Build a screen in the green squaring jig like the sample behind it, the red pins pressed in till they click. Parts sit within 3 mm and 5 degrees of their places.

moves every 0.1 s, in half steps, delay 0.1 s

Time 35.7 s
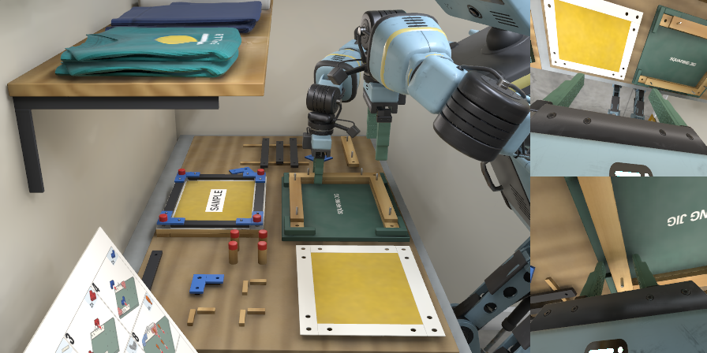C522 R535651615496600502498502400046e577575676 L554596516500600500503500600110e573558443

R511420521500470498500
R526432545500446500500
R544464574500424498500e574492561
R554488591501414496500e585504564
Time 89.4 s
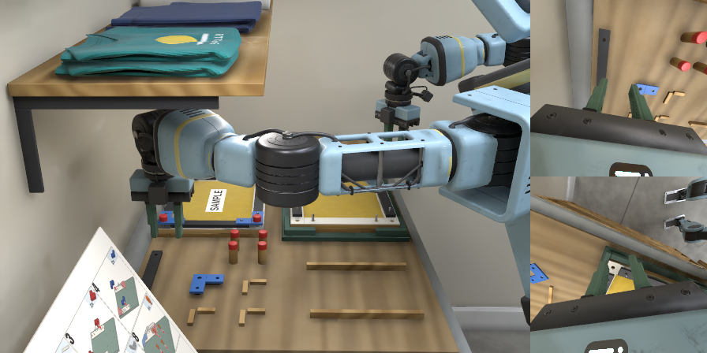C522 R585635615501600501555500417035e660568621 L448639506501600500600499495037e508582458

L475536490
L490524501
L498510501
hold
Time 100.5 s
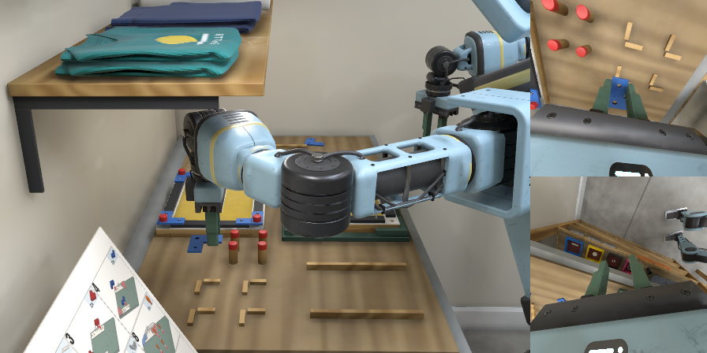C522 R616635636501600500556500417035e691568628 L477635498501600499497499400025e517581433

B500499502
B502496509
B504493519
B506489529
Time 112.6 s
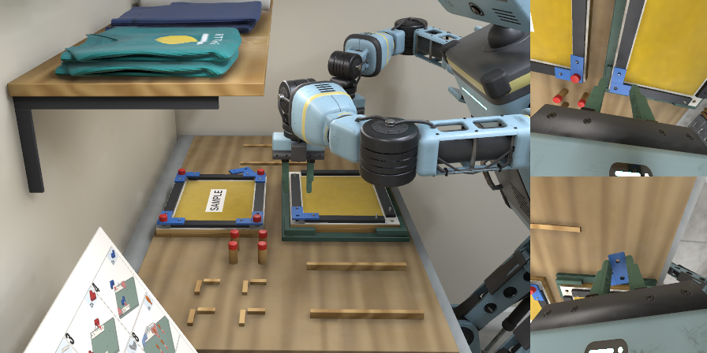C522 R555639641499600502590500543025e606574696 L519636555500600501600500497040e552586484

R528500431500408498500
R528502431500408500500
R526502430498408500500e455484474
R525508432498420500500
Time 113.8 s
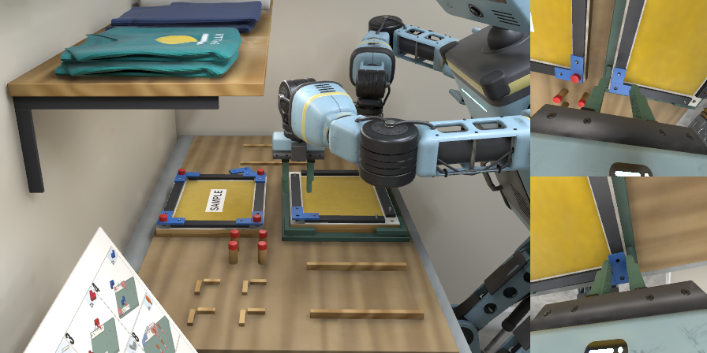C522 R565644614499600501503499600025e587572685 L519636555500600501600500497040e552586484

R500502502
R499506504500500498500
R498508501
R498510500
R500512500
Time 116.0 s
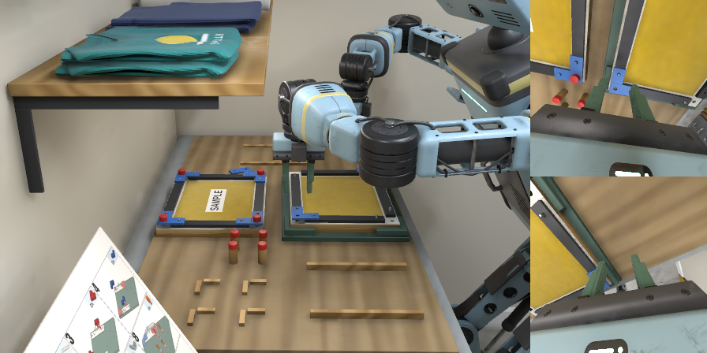C522 R557637640500600500545500589042e610574697 L519635555500600501600500497040e552585484

R461502631500578498500
R461502631502578500500
R459500630502578500500
R459500630502578500500
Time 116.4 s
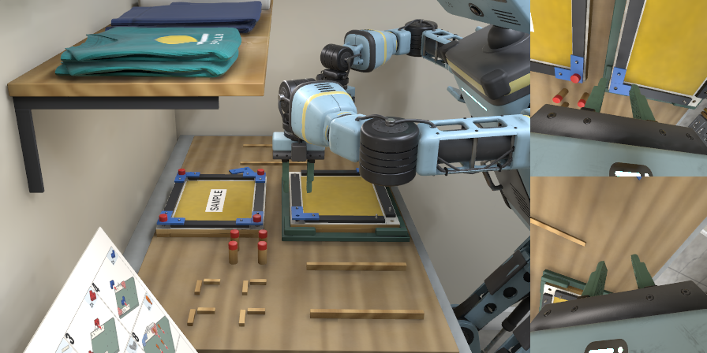C522 R550638665501600500583500556042e618577700 L519636555500600501600500497040e552585484

R459502630502580500500
R459502630502578500500
R466516611502564500500e477494494 Le500500498
R474536580502544500500
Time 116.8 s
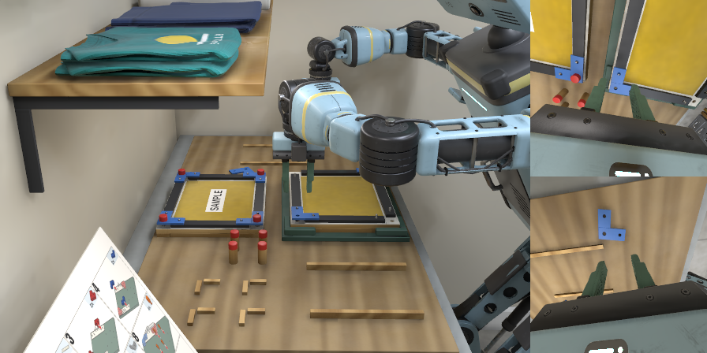C522 R542638693501600499600499499042e618578700 L519635555500600501600500497040e552585484

R483542545502524500500
R491534518
R495518503
hold
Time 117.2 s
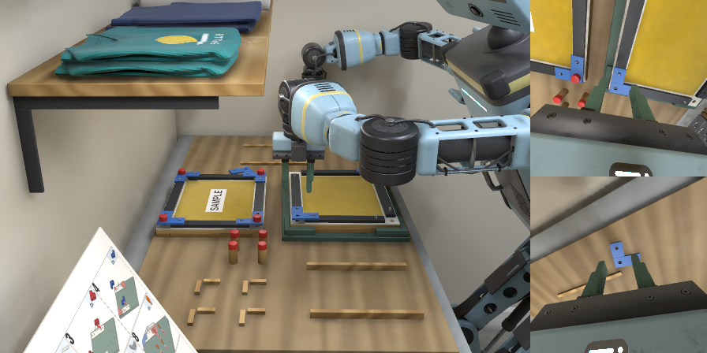C522 R539645705501600500597499478042e614578699 L519636555500600501600500497040e552585484

hold
R500500500
hold
R500512500500502500500
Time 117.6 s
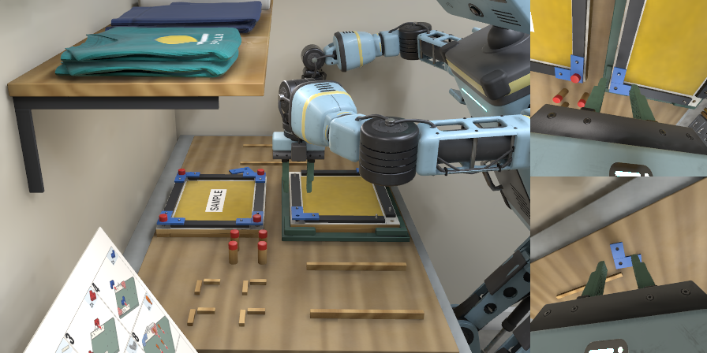C522 R539646705501600500598499478042e613578699 L519636555500600501600500497040e552585484

R498528501
R498542501500502500500
R500550502501504502500
R502546500
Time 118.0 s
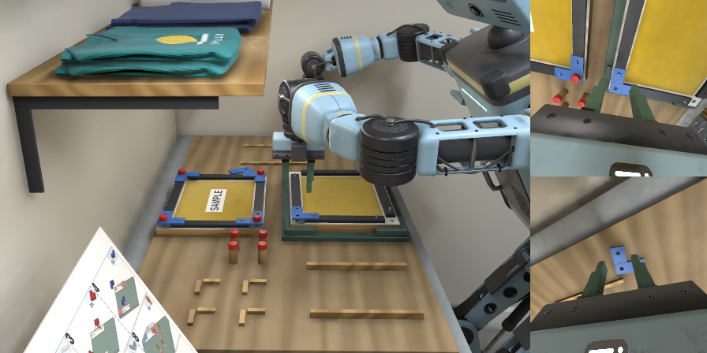C522 R538654705500600501597500476042e612580698 L519636555500600501600500497040e552585484

R502532500
R500516502
hold
hold
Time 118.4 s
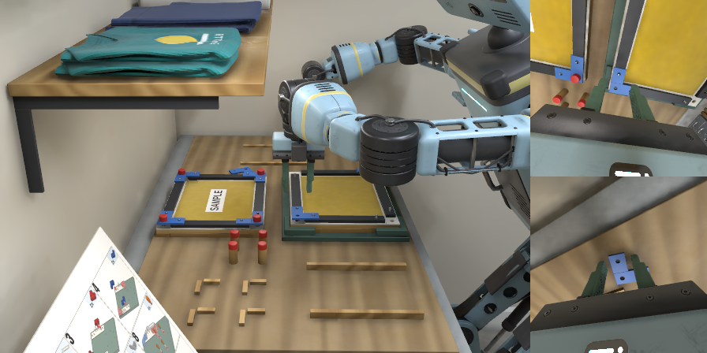C522 R538659706500600501597500475042e611581698 L519636555500600501600500497040e552585484

R500500500500500500460
R500500500500500500460
R500500500500500500463
hold
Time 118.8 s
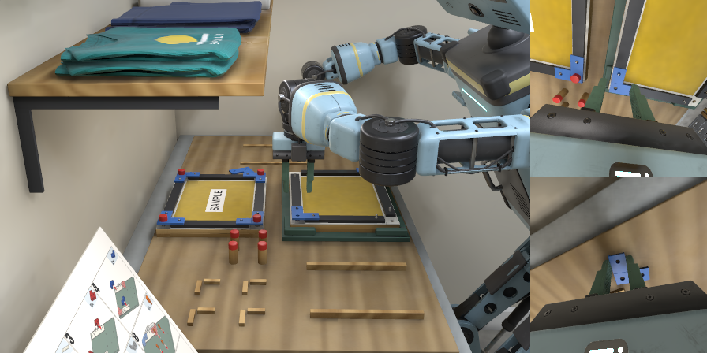C522 R538659706500600501597500475025e611581698 L519636555500600501600500497040e552585484

hold
R500486500
R500464500
R500432490500496500500
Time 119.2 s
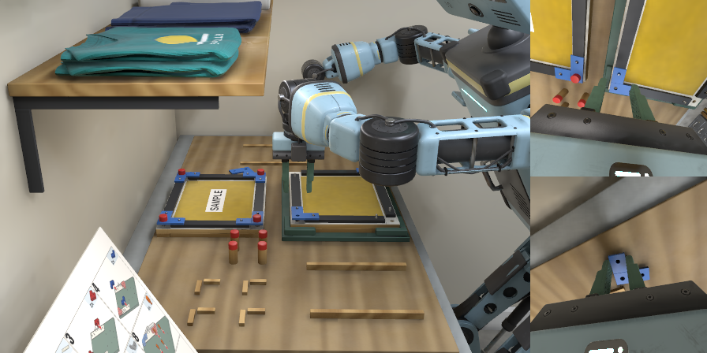C522 R538657706500600501597500475025e612581698 L519636555500600501600500497040e552585484

R504404476500486500500
R511416441500474500500e519480505 Le500500498
R517454399500464498500e514486503
R521484373499458498500e502494500
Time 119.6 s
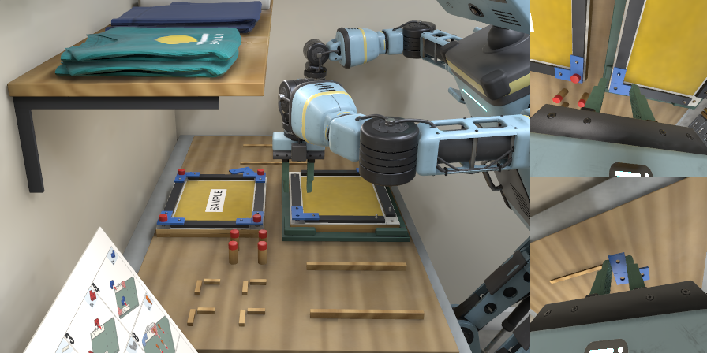C522 R540639693499600501600501493025e616577700 L520636555500600501600500497040e552585484

R521496365498456500500e493496496
R521502365498456500500e479492493
R521502365499456498500
R522502363499456498500
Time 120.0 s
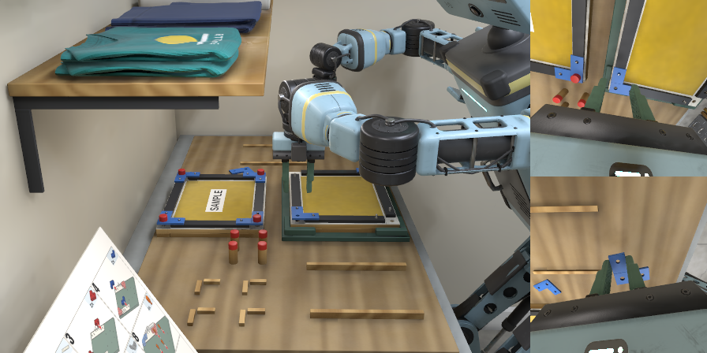C522 R545639664500600501597500526025e612575698 L519635555500600501600500497040e552585484

R524502364498456500500
R523502366498456500500e435478469
R523502366498456500500e422472458
R521500365500456500500
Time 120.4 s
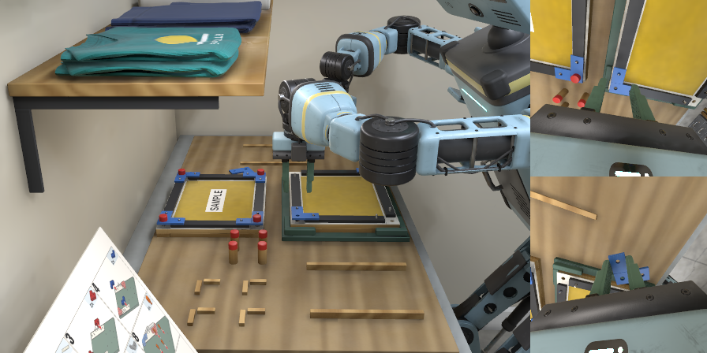C522 R549639635499600501583500556025e598571692 L519636555500600501600500497040e552585484

R521500365500456500500
R521500365498456500500
R523500368499458498500e410482416
R523500368500458498500e410480397
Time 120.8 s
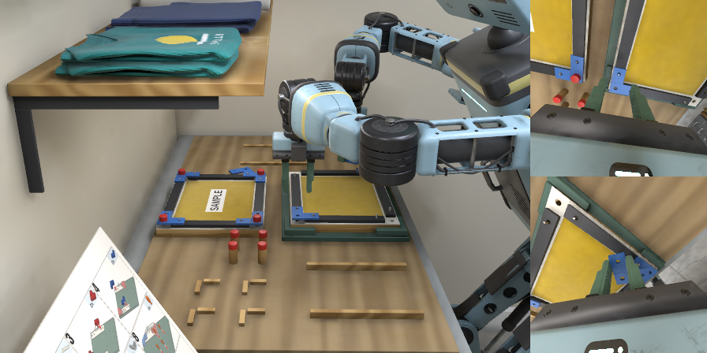C522 R553639609499600501563500578025e583569681 L519635555500600501600500497040e552585484

R521500367500456500500e418484389
R521502367498456500500
R521498367498456500500
R521498367498458500500
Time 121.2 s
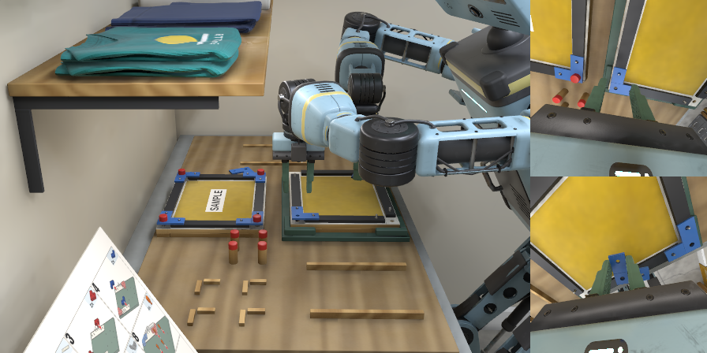C522 R558639576499600501530499595025e561566650 L519635555500600501600500497040e552585484

R521500367498458500500e463502369
R517506381500464500500e475504378
R514516404500478502500e485514402
R511522441498490501500e493518438
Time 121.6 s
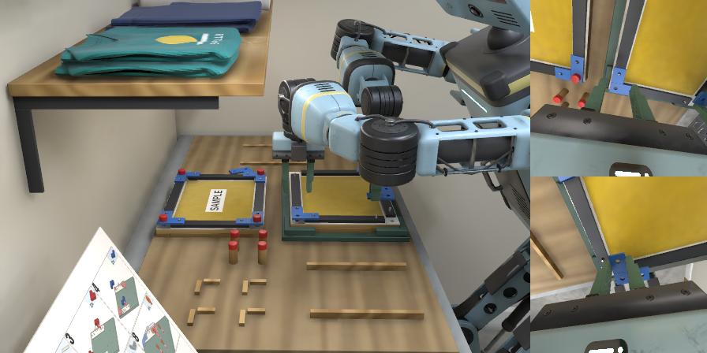C522 R561640550499600502505498600025e555568624 L519636555500600501600500497040e552586484

R504520474e498510475
R500514494e500508494
R498506500500500500500
hold
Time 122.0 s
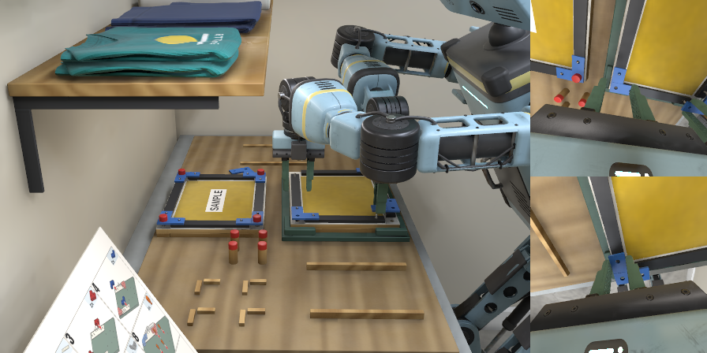C522 R562644547499600501503499600025e555569620 L520636555500600501600500497040e552585485

hold
hold
hold
R500500500
R500504500
